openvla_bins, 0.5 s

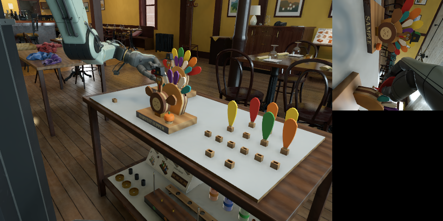R -37 -150 1045, 58 68 -44, 76 -27 59, 1, tips 20 43 148, 31 63 150, 8 64 149, -13 52 68. Base. Camera 420, 1 -93 -38

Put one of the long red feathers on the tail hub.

128 128 128 128 128 128 30 127 116 130 129 138 129 128 137 130 128 127 130 128 128 128
